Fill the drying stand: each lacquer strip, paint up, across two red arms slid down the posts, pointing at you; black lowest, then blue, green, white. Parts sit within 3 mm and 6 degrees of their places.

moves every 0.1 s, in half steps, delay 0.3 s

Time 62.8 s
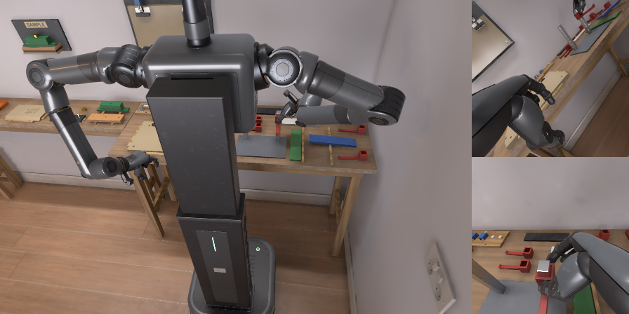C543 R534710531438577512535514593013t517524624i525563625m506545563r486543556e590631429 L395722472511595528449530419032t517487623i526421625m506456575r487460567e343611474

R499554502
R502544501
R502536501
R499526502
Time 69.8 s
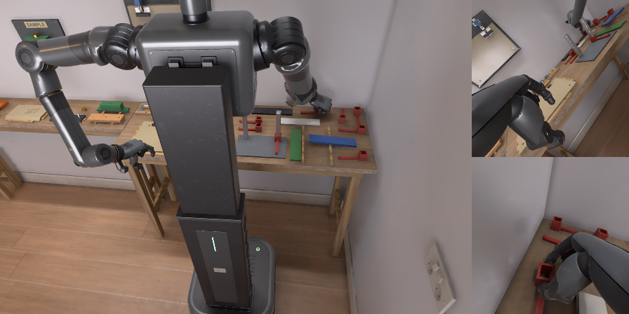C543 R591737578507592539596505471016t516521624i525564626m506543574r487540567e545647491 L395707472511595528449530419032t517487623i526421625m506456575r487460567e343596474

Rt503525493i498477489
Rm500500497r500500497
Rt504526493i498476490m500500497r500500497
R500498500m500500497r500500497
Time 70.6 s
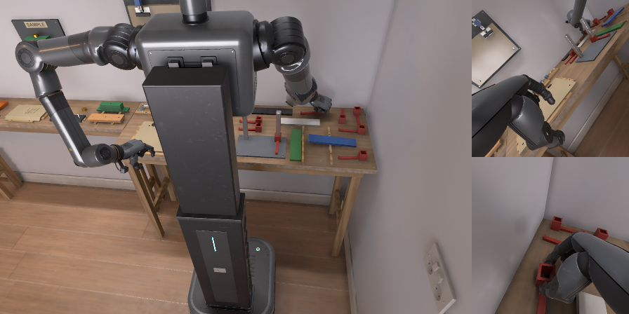C543 R591736578506592539596506471013t515523624i525562625m506544569r487540561e545647491 L395707472511595528449530419032t517487623i526421625m506456575r487460567e343596474

R441436466500470500500e541522402
R419438456500460500500t507525493m500501498r500501498e539514397
R406446452500454500500e534508399
R403452453500450500500e529502410
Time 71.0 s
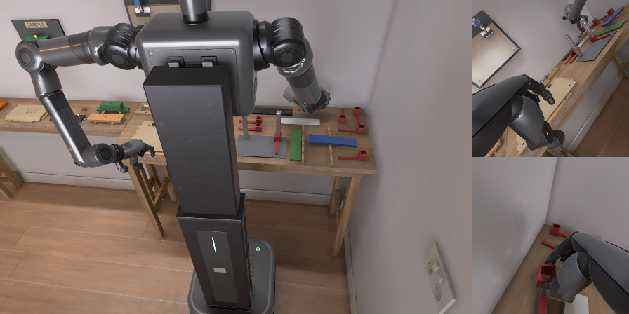C543 R586725575503592539598506481013t514523624i525562625m506544566r487541558e552651478 L395707472511595528449530419032t517487623i526421625m506456575r487460567e343596474

R401458452500450500500e528494420
R403458453499450502500
R401458452499450502500
R401460452499450502500
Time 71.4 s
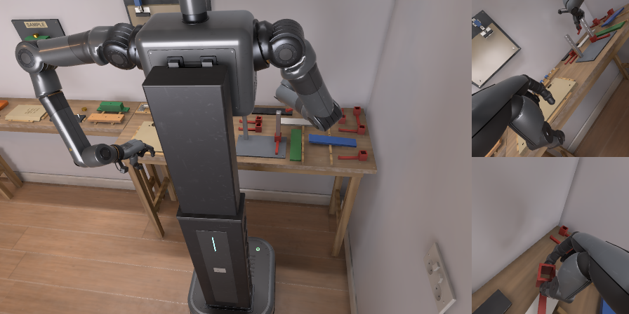C543 R565713565490592538599505515013t514523624i525562625m506545564r486542556e559653457 L395707472511595528449530419032t517487623i526421625m506456575r487460567e343597474

R399460451499450502500e530478459
R399460451499450502500e532474469
R401462452499450502500e526476477
R403464453499450502500t507525492m500500499r500501500e525478485
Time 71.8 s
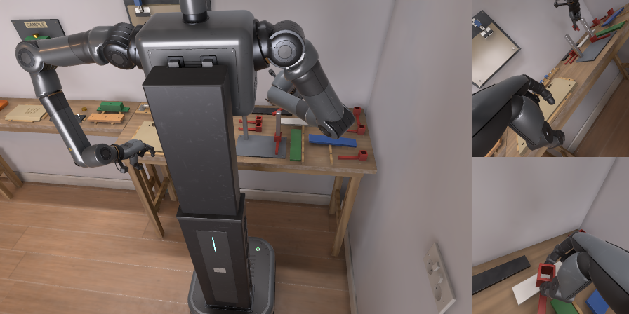C543 R544704555476592531587505550013t514523624i525562625m506545564r486542556e564650444 L395707472511595528449530419032t517487623i526421625m506456575r487460567e343596474

R407466454499454502500e523482493
R415470460499458502500e517486501
R427476466499464502500e513488506
R442480473499472502500e510492507
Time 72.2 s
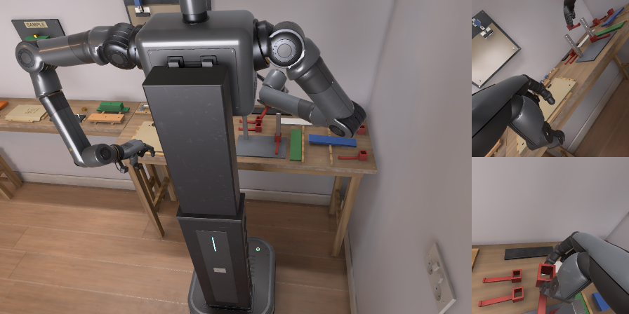C543 R522696544467592521563505577013t515523623i525562625m506545564r486543556e570645438 L395707472511595528449530419032t517487623i526421625m506456575r487460567e343596474

R460484481500480500500e507494508
R475490488500486500500
R487496494
R496498498499498502500
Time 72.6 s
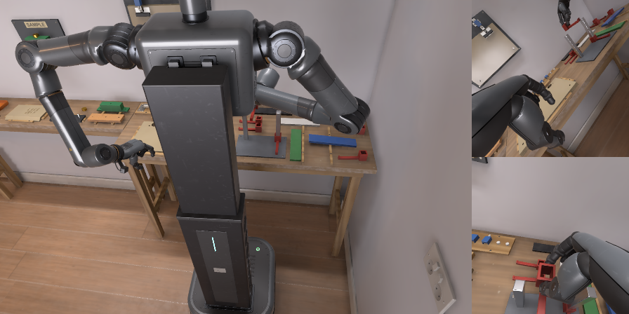C543 R507691537463592512543506590013t515523623i525562625m506545563r486543556e573643439 L395707472511595528449530419032t517487623i526421625m506456575r487460567e343596474

R500500500
hold
Rt507525493i498475489
hold
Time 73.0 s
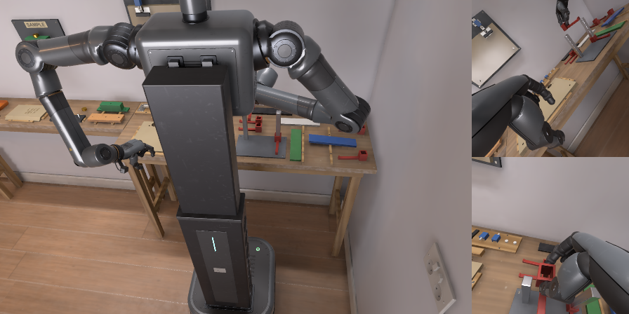C543 R505690536462592510538506592013t515523623i525562625m506545563r486543556e574642440 L395707472511595528449530419032t517487623i526421625m506456575r487460567e343596474

R496502500
R484504501501500503500
R471508504500502504500
R466512506500502504500
R471516504
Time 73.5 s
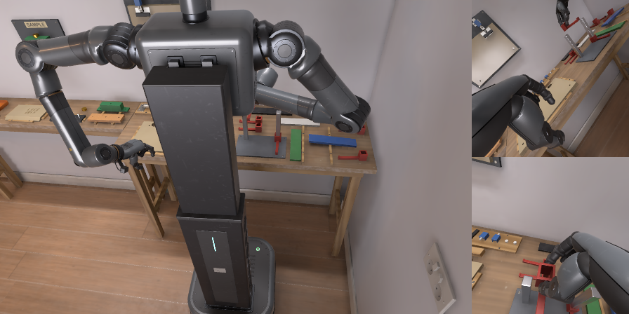C543 R504690536462592510538506592014t516523623i525562625m506545563r486543556e574643440 L395707472511595528449530419032t517487623i526421625m506456575r487460567e343596474

R481522502499502502500
R493524501
R498520499
R501514498
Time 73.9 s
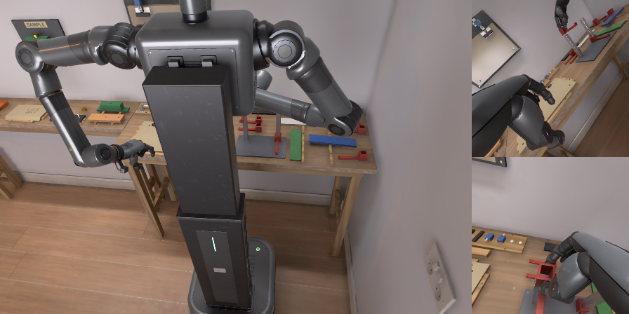C543 R498693537459591510539507592014t516523623i525562625m506545563r486543556e569647441 L395707472511595528449530419032t517487623i526421625m506456575r487460567e343596474

hold
hold
hold
R500512500
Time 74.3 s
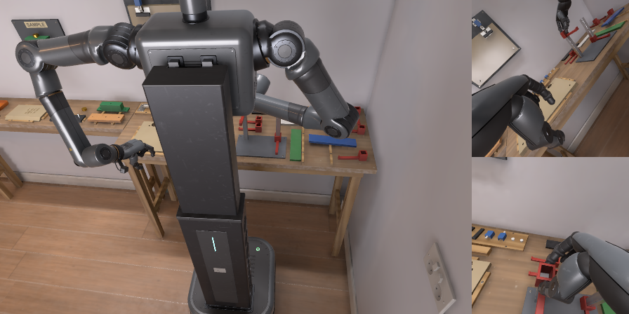C543 R497697537459591510540508591014t516523623i525562625m506545563r486543556e567648441 L395707472510595528449530419032t517487623i526421625m506456575r487460567e343596474

R500528500e500502500
R502546501e496504500
R502558501e488508497
R500570500e483512494
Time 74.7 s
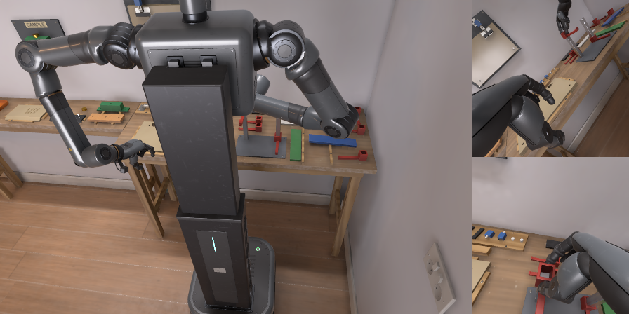C543 R497698537459591510540508591014t516523623i525562625m506545563r486543556e567648441 L395707472511595528449530419032t517487623i526421625m506456575r487460567e343596474

R500576500e479514497
R502578501e477514498
R502572501e476514500
R500564500e478514501
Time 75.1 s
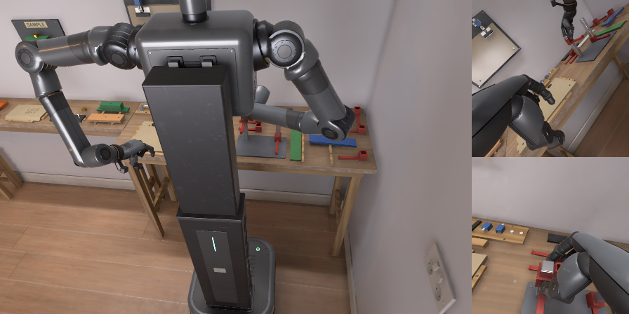C543 R497710537459591510540508591014t516523623i525562625m506545563r486543556e564650441 L395707472511595528449530419032t517487623i526421625m506456575r487460567e343596474

R500554500e479512501
R502546501
R502536501
R502526501
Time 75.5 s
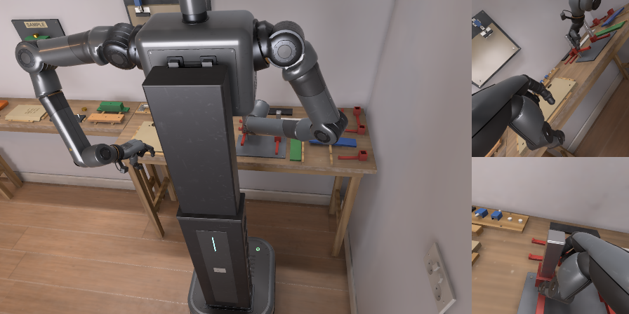C543 R497726537459591510540508591014t516523623i525562625m506545563r486543556e559653441 L395707472511595528449530419032t517487623i526421625m506456575r487460567e343596474

R500516500
R500508500
hold
R502502501500500500500
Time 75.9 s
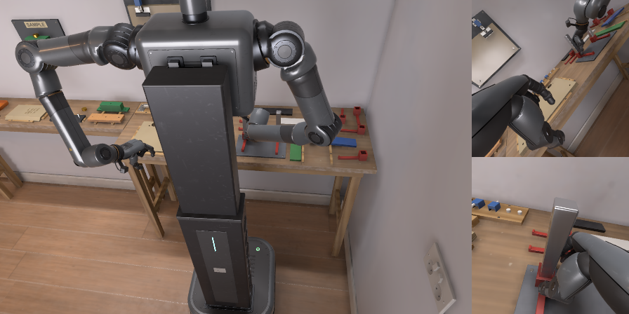C543 R497734537459591510540508591014t516523623i525562625m506545563r486543556e555655441 L395707472511595528449530419032t517487623i526421625m506456575r487460567e343596474

hold
Rt504519496i498481493
R502504501t501507499i499493498
Rt500499500i500501500
Ri500502500
Rt500499500i500502500
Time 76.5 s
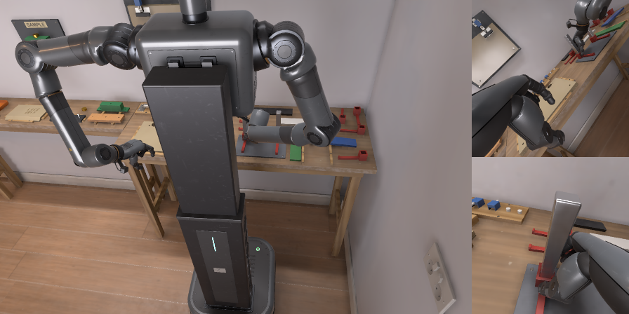C543 R497735537459591511540507591014t516522624i525562625m506545563r486543556e555655441 L395707472511595528449530419032t517487623i526421625m506456575r487460567e343596474

Rt500499500i500502500
Rt500496500i501507500m500500502r500499502
Rt500490500i501512500m500500506r500499505
Rt500484499i501516500r500499505
Rt500478499i502517500m500500506r500499505
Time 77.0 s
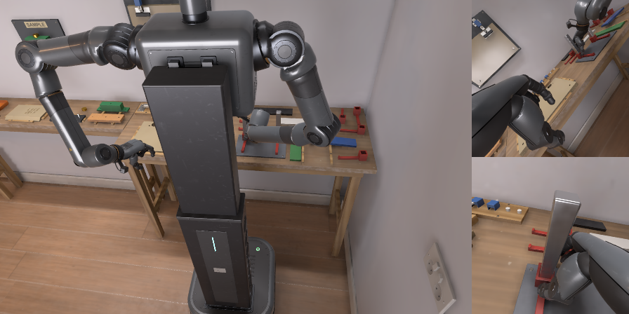C543 R497735537459591511540507591018t517520624i525565625m506545563r486543556e555655441 L395707472511595528449530419032t517487623i526421625m506456575r487460567e343596474

R501498498t500475497i502517499m500500505r500499505
R506484496t500488500i501513500m500499505r500499504
R515468496t500500501r500499503
R524446496t500507501
